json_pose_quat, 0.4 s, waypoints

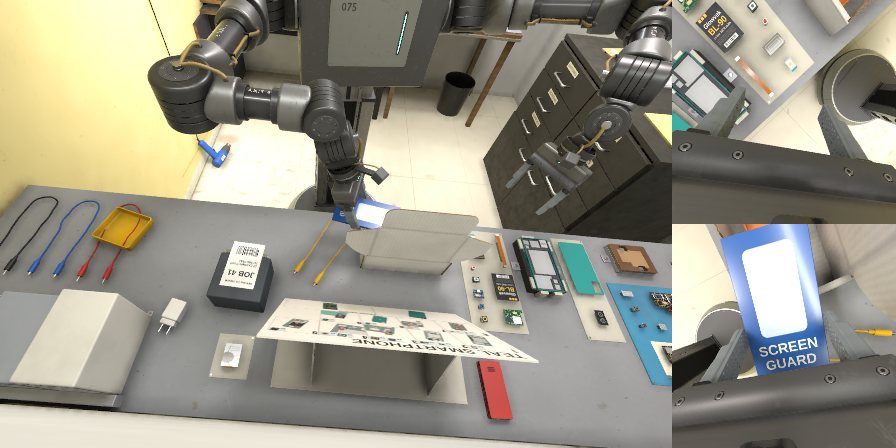R 492 -55 976, 12 33 -94, 93 -36 -1, 85. L 518 354 1030, 15 -31 -94, -91 -42 0, 84. Base. Camera 929 -205 1584, -54 12 -83, 11 99 7
{"right": {"position": [0.492, -0.055, 0.976], "rotation": [0.106, -0.812, -0.555, -0.146], "gripper": 0.085}, "left": {"position": [0.518, 0.354, 1.030], "rotation": [0.095, 0.831, -0.528, 0.148], "gripper": 0.084}, "base": [0.000, 0.000, 0.000]}

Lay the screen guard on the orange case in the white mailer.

{"right": {"position": [0.533, 0.040, 0.963], "rotation": [0.116, -0.752, -0.635, -0.134], "gripper": 0.083}, "left": {"position": [0.518, 0.353, 1.030]}}
